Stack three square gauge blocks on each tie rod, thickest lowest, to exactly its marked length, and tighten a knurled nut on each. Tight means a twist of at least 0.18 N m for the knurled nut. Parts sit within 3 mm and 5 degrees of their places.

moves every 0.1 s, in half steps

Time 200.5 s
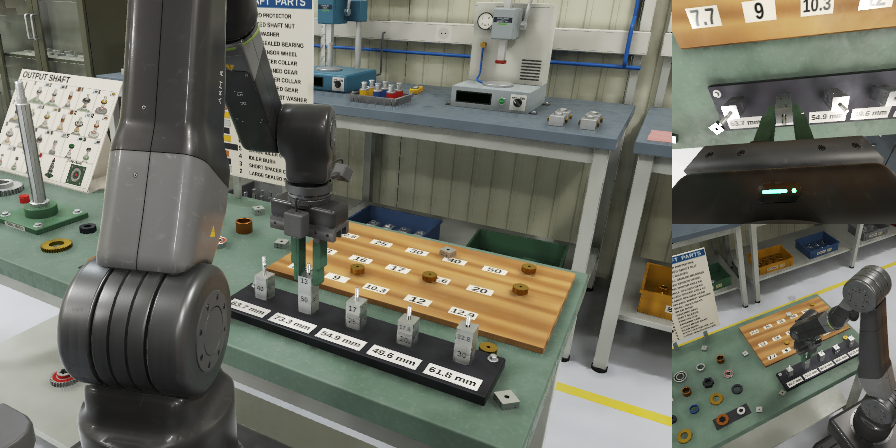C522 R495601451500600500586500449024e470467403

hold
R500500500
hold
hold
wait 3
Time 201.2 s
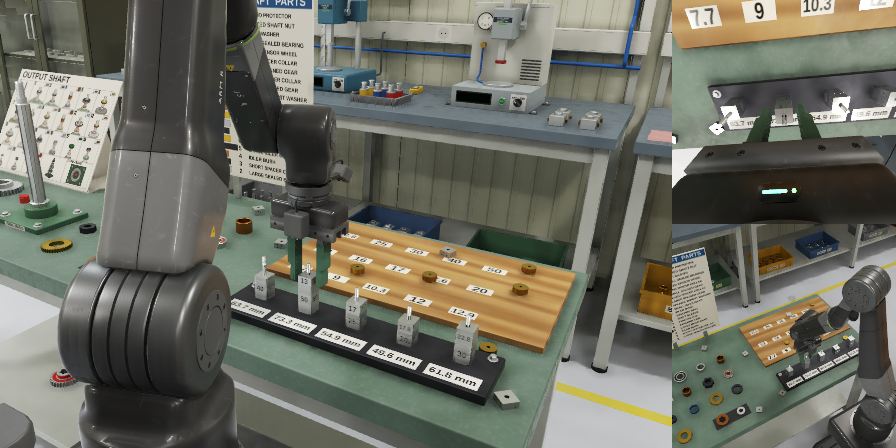C522 R495601451500600500586500449036e470467403

R502472500
R510450506
R536458526500504500500
R563482552500510500500
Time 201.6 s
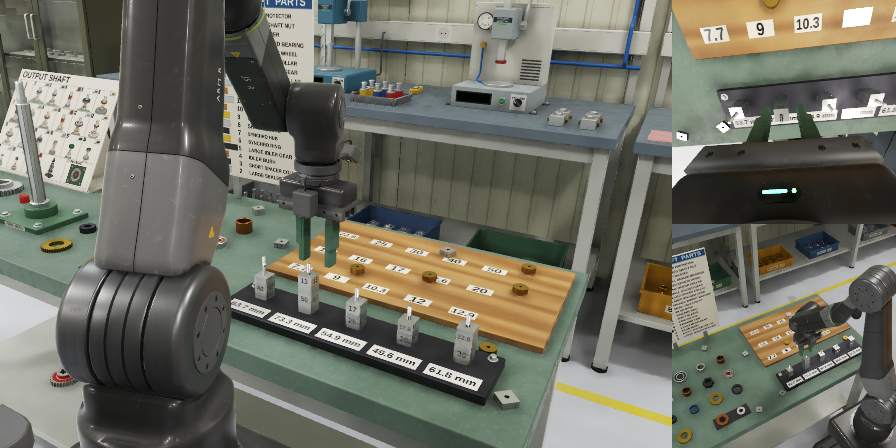C522 R500594455500600500585500448036e470466399

R578502565500512500500
R579508567500512500500
R579510567500512500500
R579510567500512500500
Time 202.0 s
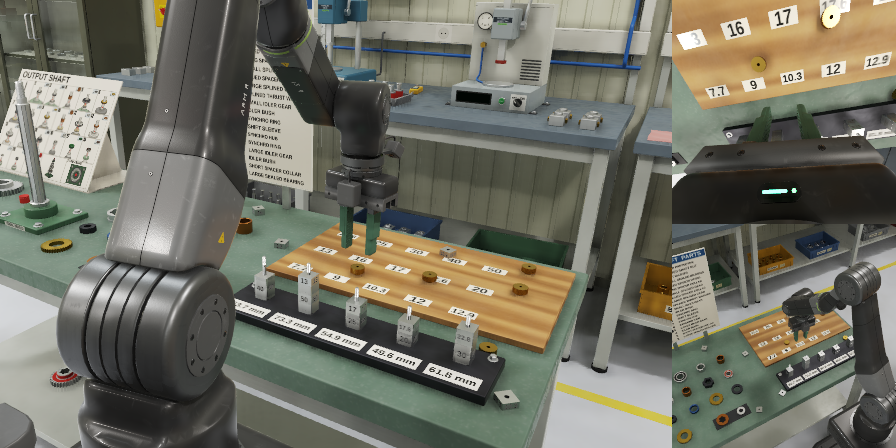C522 R517595470500600500580500440036e479472412

R581510566500512500500
R579510567501510498500
R578510565501510498500
R578508565502512500500
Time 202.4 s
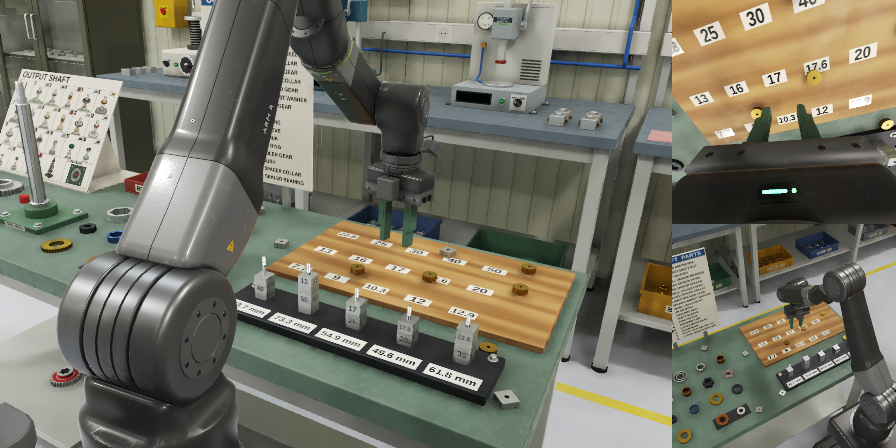C522 R534598484500600500575500434036e489482424

R578508565502512500500
R578510565500512500500
R579510567500512498500
R578510565501510498500
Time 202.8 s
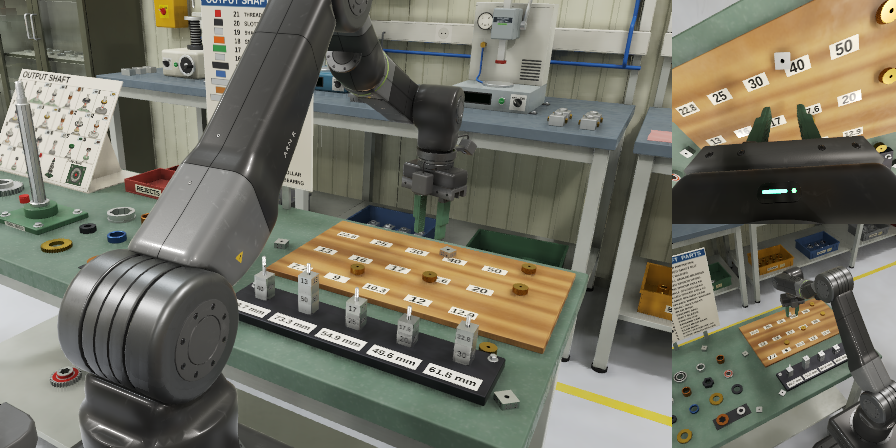C522 R552600499500600499569500427036e499495434

R569512559502510500500
R557518547502508500500
R534524528
R511524510502502500500
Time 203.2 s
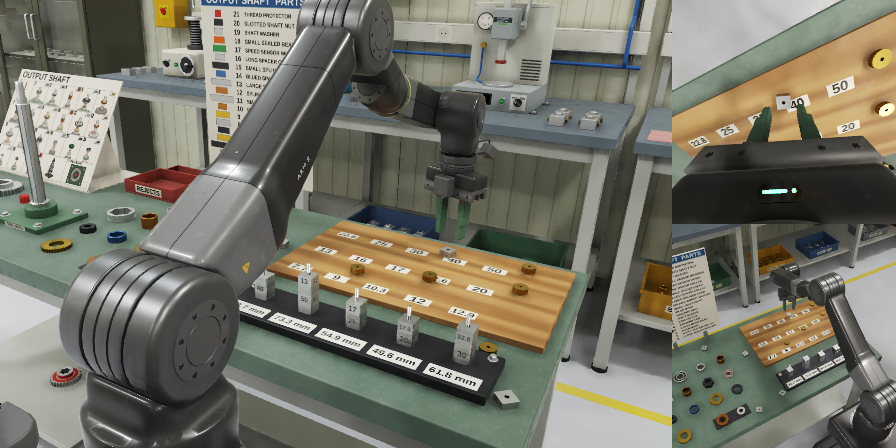C522 R562605507500600500565500424036e506508442

R500512500
hold
hold
R500500498
hold
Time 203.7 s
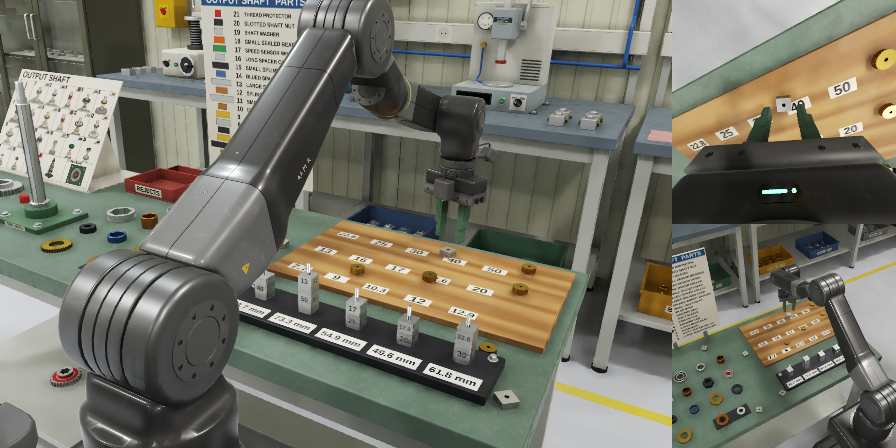C522 R562606507500600500565501424036e507509442

hold
R497498497
hold
hold
hold
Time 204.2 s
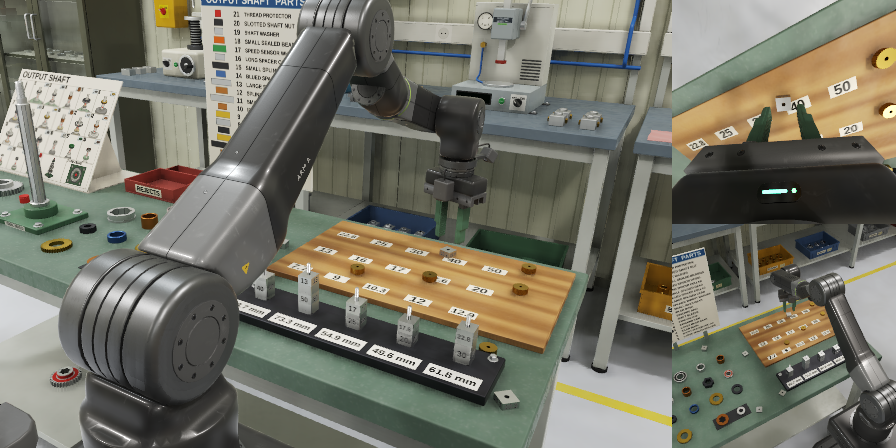C522 R562606507500600500565500424036e507509442

R500520498
R500540498
R500544498
R498530500
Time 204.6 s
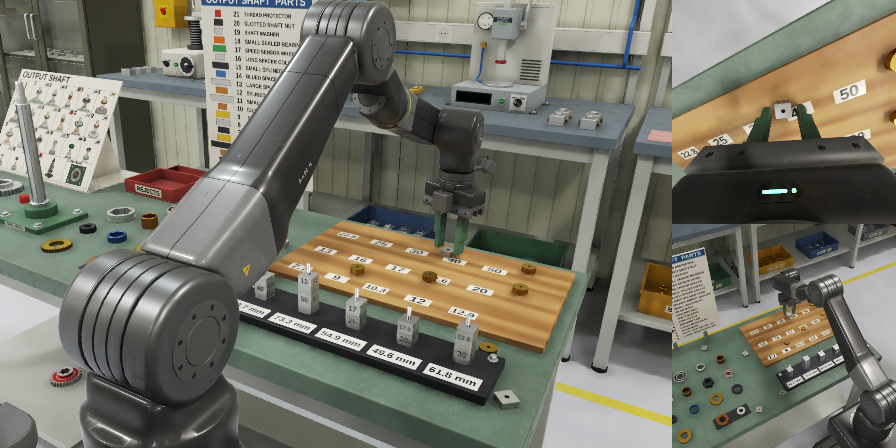C522 R562612507500600500565500424036e508512444

R498514499
R500504498
hold
R500498500500500500464
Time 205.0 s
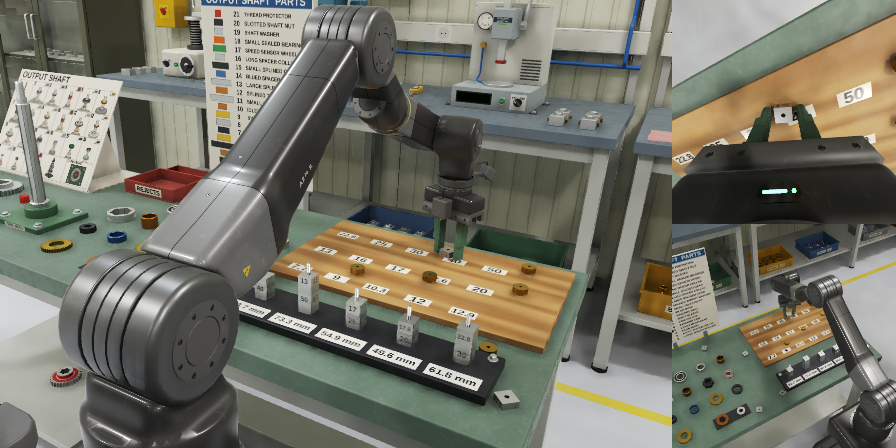C522 R562615507500600500565500424036e508513444

hold
R498498499
hold
hold
hold
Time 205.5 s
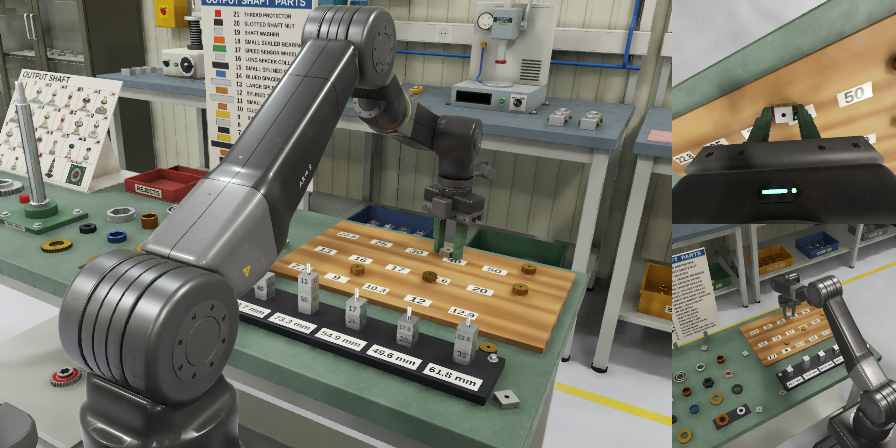C522 R561614507500600500565500424027e508513444

hold
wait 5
R500496498
hold
hold
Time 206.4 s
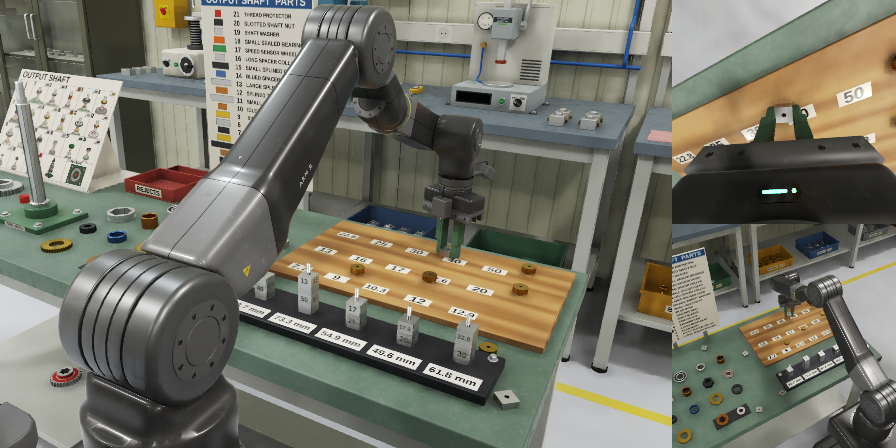C522 R562614507500600500565500424023e508512444

hold
R488478486500498500500
R476460469500494500500
R459454444500492498500
R448464425500490500500
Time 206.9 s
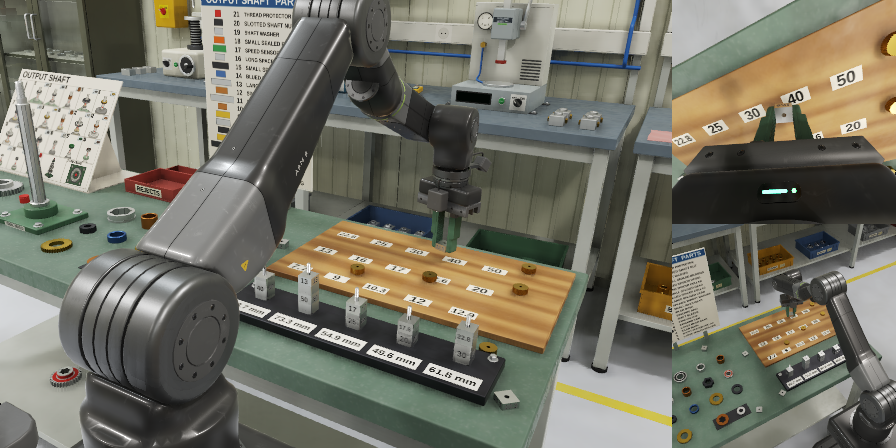C522 R557608501500600500568500426023e504503439

R439470414500488500500
R438474413498488500500
R436476413498488500500
R439478414498490500500
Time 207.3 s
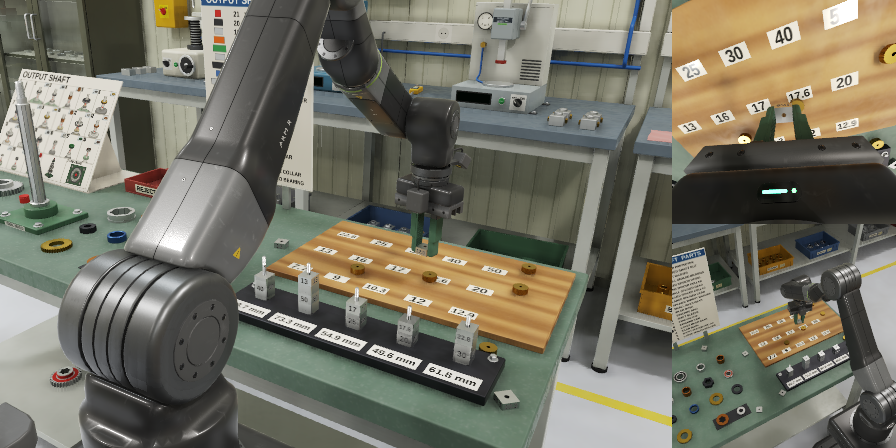C522 R544603482500600500574500433023e496487427

R438476413500488500500
R438476413500488500500
R436476413498488500500
R437476415498488500500
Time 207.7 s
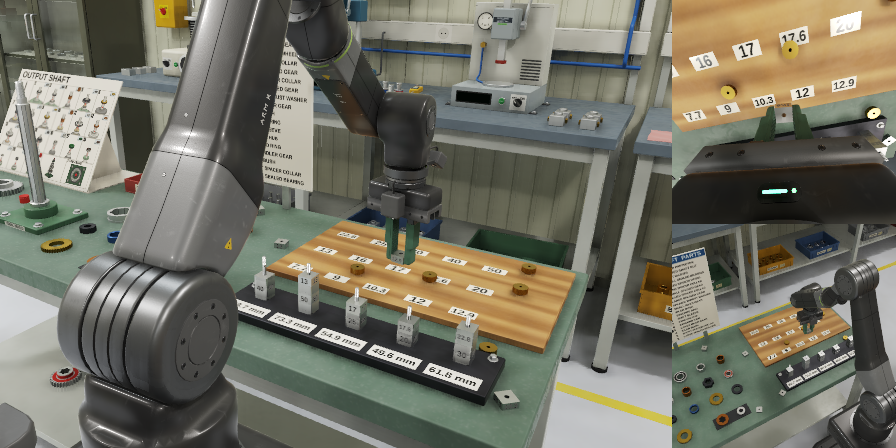C522 R531598464501600500579500439023e487475413

R439476414499488502500
R441478414500490502500
R442482420500490500500
R449488430498490500500
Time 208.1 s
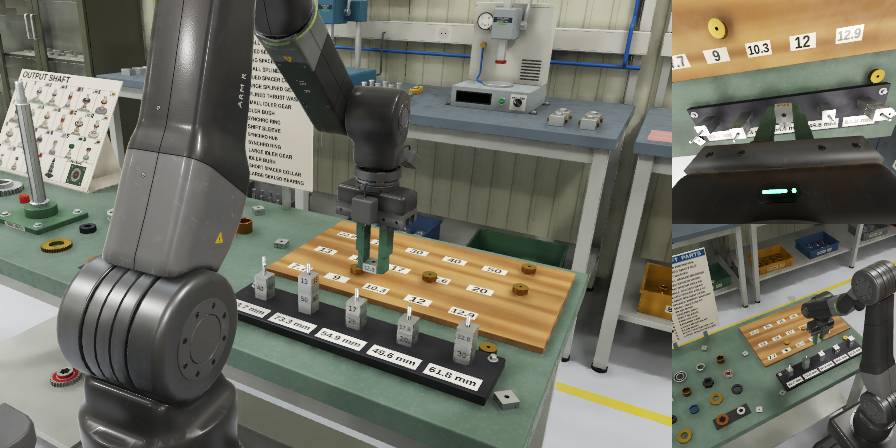C522 R518594446500600501584500446023e478466398

R465500453498492500500
R483512475
hold
R500504498
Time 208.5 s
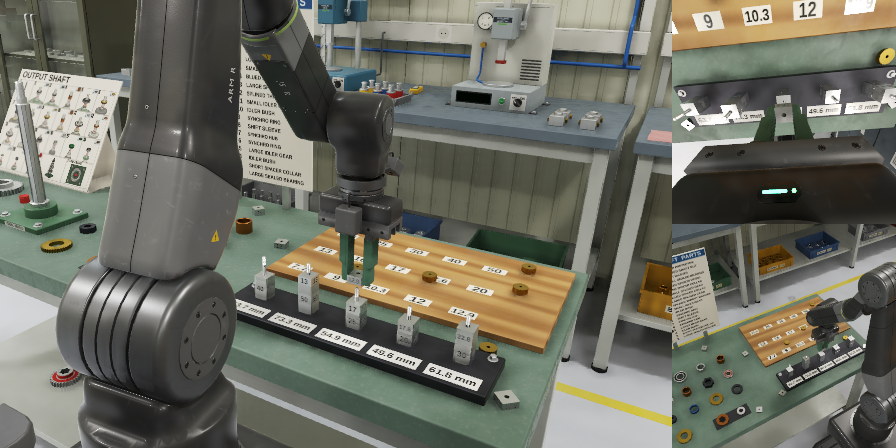C522 R514595440500600500586500449023e476465394

hold
hold
R498502499
R497508497
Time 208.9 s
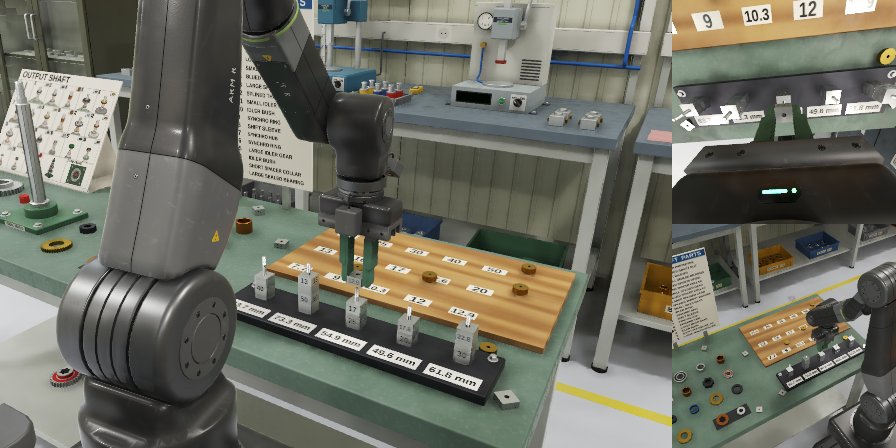C522 R513596440500600500586500449023e476465395

R497512497
R500516498
R500524500
R500530500
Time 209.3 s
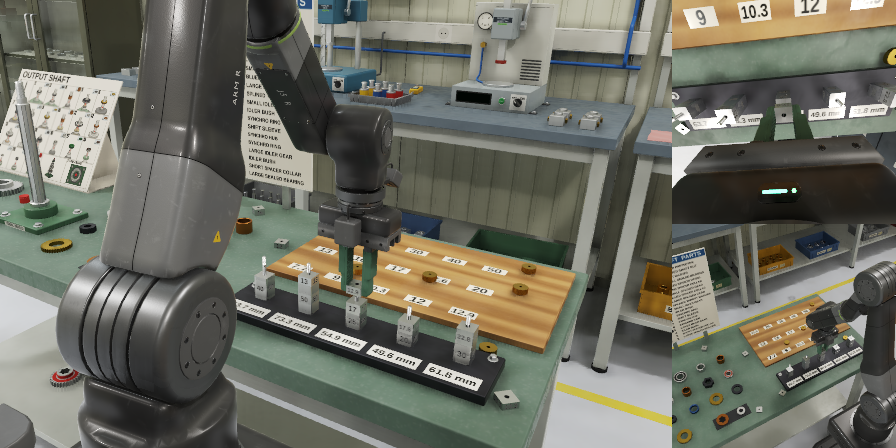C522 R513600439500600500586500449023e477466398

R500524498
R500512498
R500504498
hold
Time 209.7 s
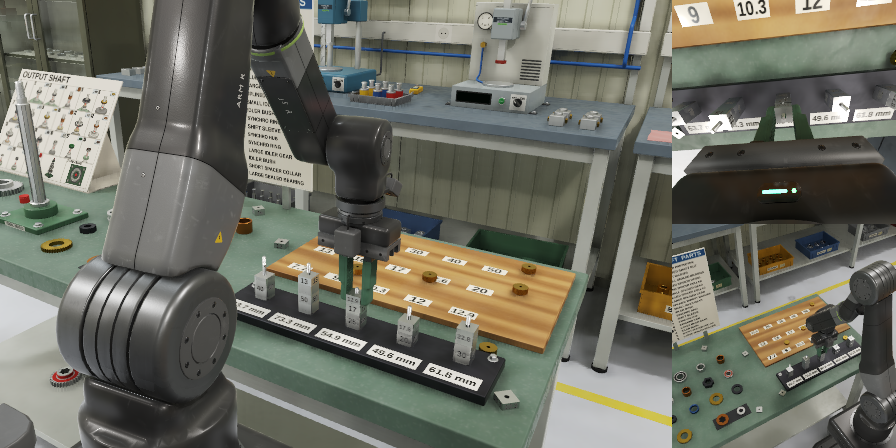C522 R513603439500600500586500449023e479468401

hold
hold
R500498498500498500515
R500498498500498500513
hold
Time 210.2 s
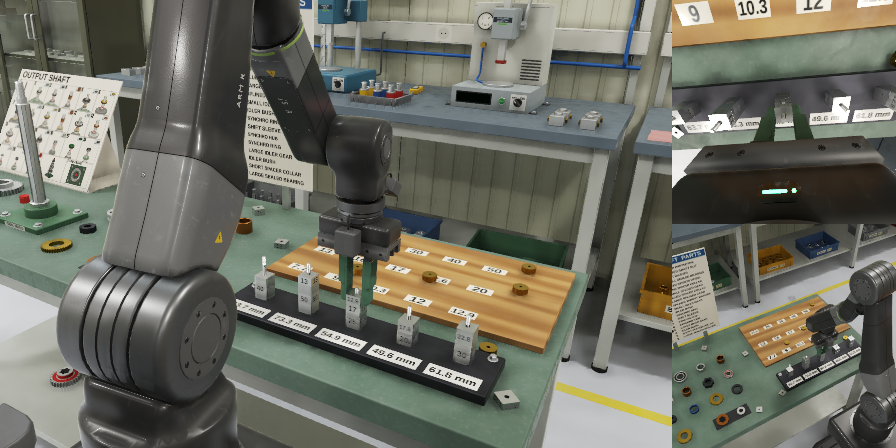C522 R513603439500600500586500450024e479468401

hold
hold
hold
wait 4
R499472502
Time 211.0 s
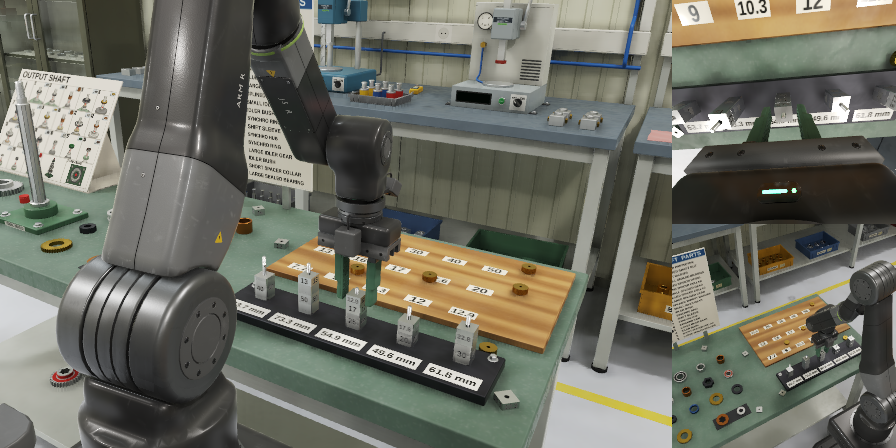C522 R513603439500600500586500450036e479468401

R495448512
R480458542500498500500
R466486577500494500500
R458504595500492500500
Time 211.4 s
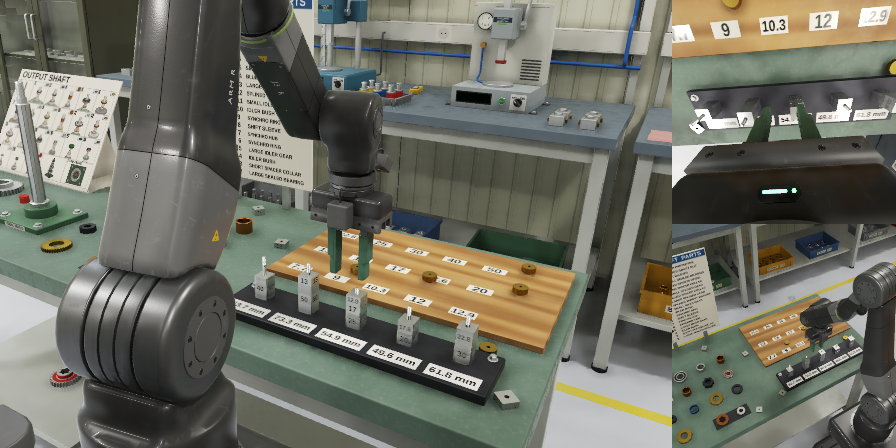C522 R510596448500600500587500451036e475466399

R459508597500492500500
R459510597500494502500
R459512597500494502500
R459512597502492500500
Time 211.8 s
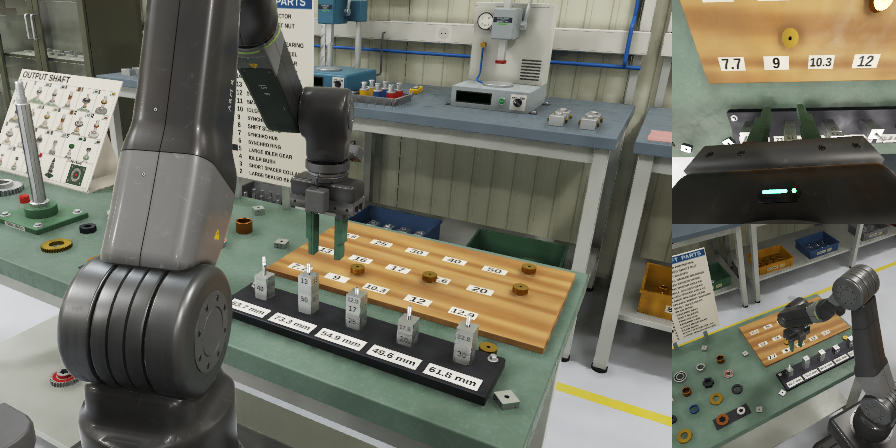C522 R501598469500600499590500456036e472472413

R458512595502492500500
R458510595502492501500
R460510595500492502500
R460510595500494500500
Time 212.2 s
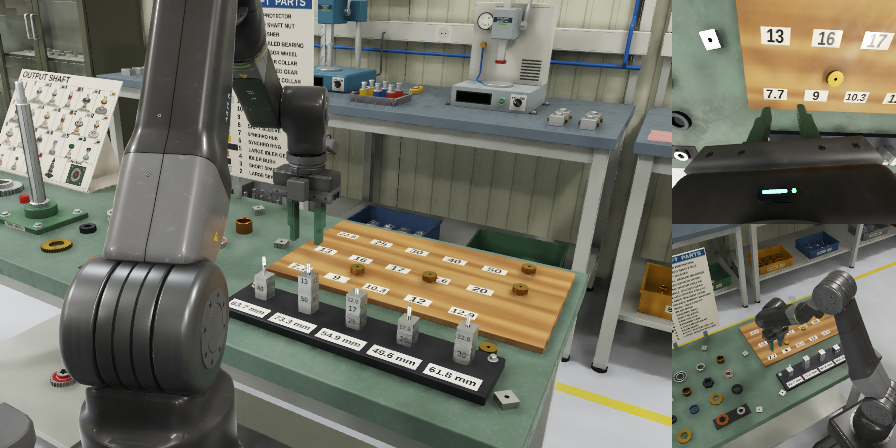C522 R492600490500600499592500461036e469480426

R461512597502494500500
R459512597502492500500
R460512593502492501500
R464514586502494501500
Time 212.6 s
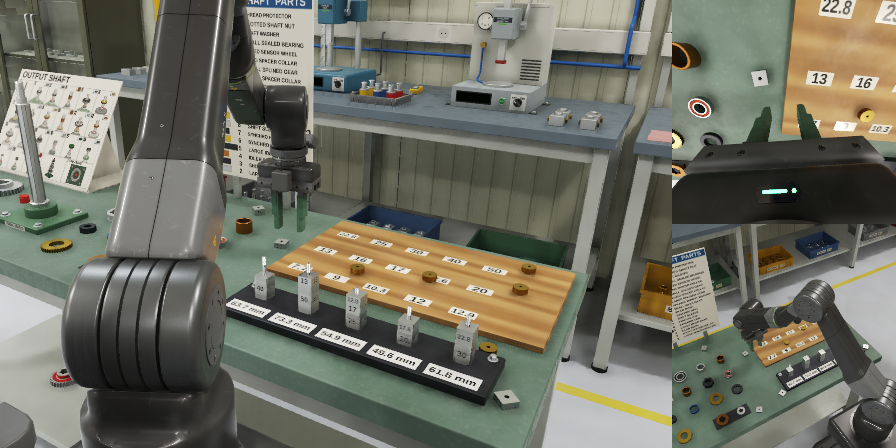C522 R483603511500600499594500466036e464490439

R471518571502494500500
R482522542
R493524512
R501514498
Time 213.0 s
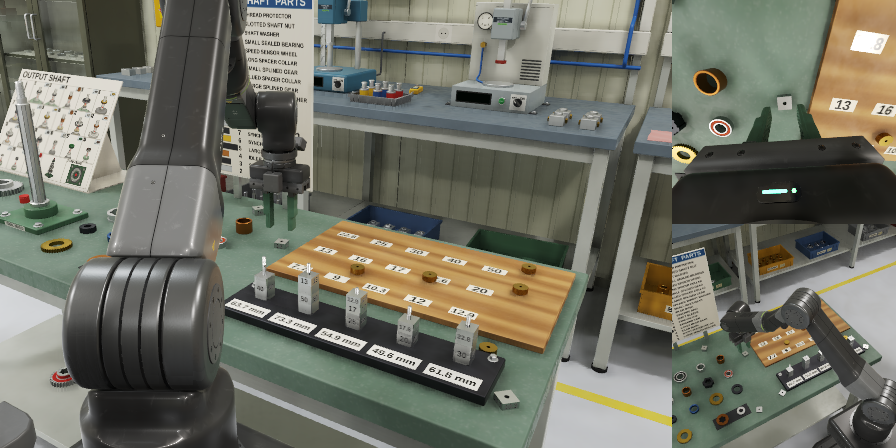C522 R479608522501600500595499469036e462498446

hold
hold
R500498498
R500502498
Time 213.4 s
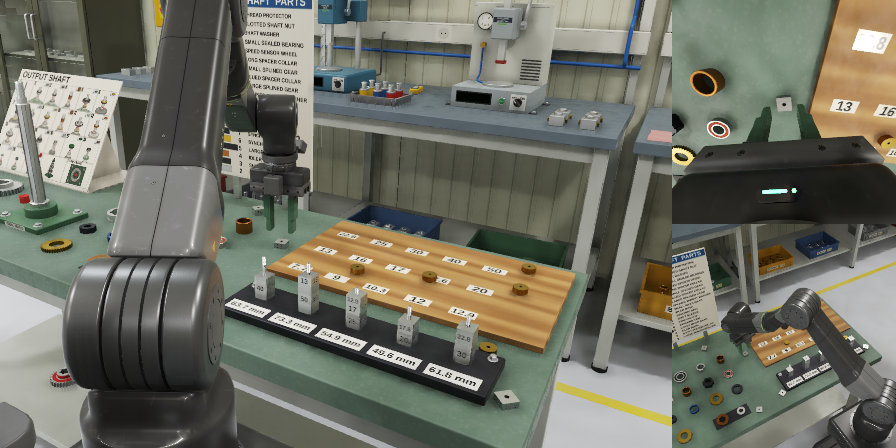C522 R479609521500600500595500469036e462498446

R500520498
R501538498
R501538498
R501528498
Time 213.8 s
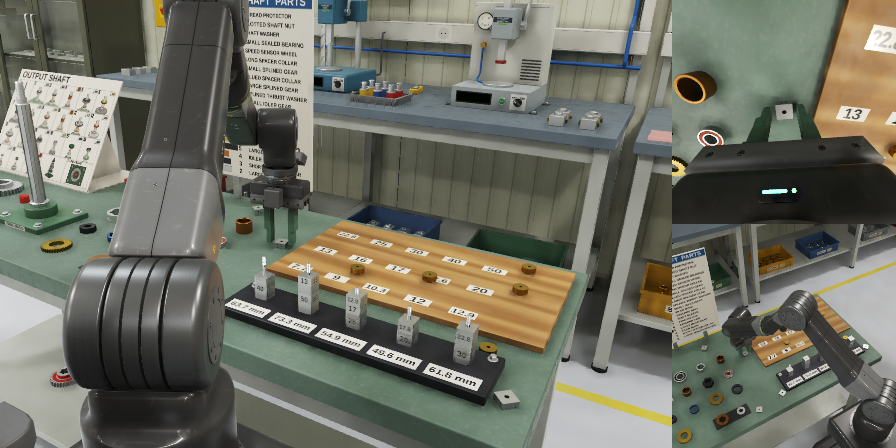C522 R479616521500600500595500469036e462501449

R501514498
hold
hold
R500498498500500500464
R500498498
